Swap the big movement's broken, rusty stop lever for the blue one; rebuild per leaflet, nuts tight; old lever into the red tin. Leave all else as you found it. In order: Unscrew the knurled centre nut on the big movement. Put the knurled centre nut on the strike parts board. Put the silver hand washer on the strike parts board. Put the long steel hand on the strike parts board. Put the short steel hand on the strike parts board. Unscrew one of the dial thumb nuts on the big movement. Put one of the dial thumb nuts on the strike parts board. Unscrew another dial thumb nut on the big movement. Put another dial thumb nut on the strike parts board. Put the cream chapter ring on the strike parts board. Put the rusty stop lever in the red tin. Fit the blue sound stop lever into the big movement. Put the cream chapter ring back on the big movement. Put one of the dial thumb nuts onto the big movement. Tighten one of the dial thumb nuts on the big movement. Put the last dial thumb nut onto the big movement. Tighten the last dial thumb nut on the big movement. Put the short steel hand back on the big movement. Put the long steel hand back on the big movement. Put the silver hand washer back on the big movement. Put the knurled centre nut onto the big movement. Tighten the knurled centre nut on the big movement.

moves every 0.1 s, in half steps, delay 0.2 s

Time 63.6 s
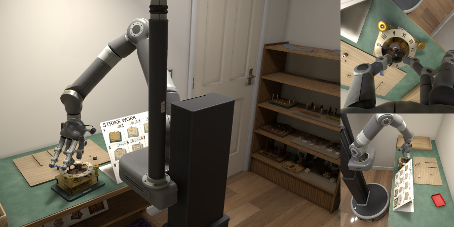C520 R401666566498600494468493406027t500474676i530623659m500524678r470622659e476531571

R500532500
R500518500
hold
hold
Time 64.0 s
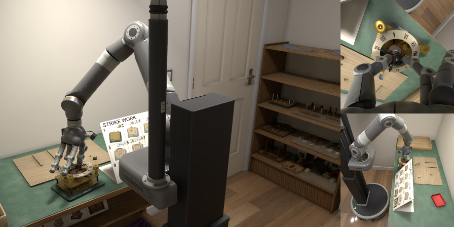C520 R401673566498600493467493406027t500474676i530623659m500524678r470622659e472534574

Rt500504500i500502498m500496500r500503497
Rt500505500
Rt500505500m500495500
Rt500505500m500495500r500503497
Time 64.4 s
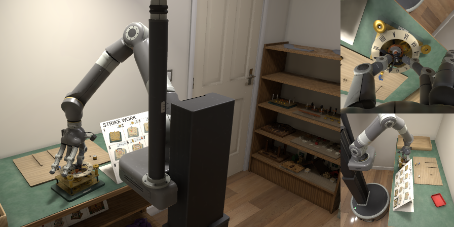C520 R401674566498600494467493406023t500475676i530622659m500522678r470622660e472534574

Rt500505500m500495500
Rt500505500m500495500
Rt500499500m500495500
Rt500502499m500499499
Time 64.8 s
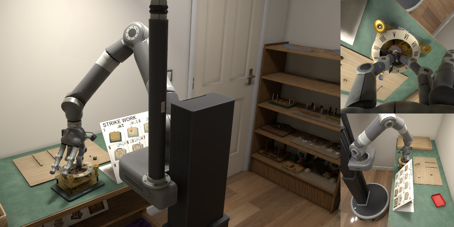C520 R401674566498600494467493406013t500480676i530622659m500517678r470621660e472534574

Rt500505498i500501499m500495498r500502498
Rt500509497i500497502m500491496r500498501
Ri500493506r500494505
Ri500492506m500490496r500493505
